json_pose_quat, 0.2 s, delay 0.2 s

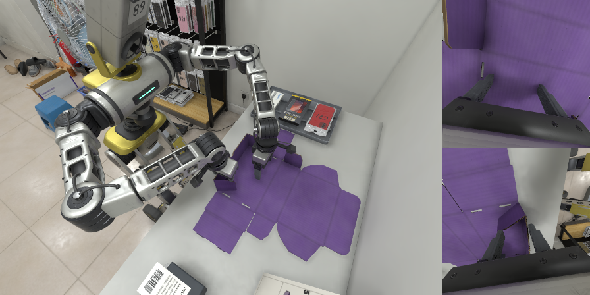R 440 -50 89, 0 24 -97, -100 -6 -1, 51. L 528 95 15, 6 0 -100, 1 -100 0, 92. Base. Camera 655 -351 702, -36 51 -78, 84 54 -4
{"right": {"position": [0.440, -0.050, 0.089], "rotation": [0.087, -0.723, 0.680, 0.083], "gripper": 0.051}, "left": {"position": [0.528, 0.095, 0.015], "rotation": [0.001, 1.000, 0.004, 0.028], "gripper": 0.092}, "base": [0.000, 0.000, 0.000]}

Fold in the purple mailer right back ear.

{"right": {"position": [0.490, -0.076, 0.097], "rotation": [0.076, -0.846, 0.525, 0.049], "gripper": 0.053}, "left": {"position": [0.528, 0.096, 0.002], "rotation": [0.000, 1.000, 0.002, 0.026]}, "base": [0.000, 0.000, 0.001]}
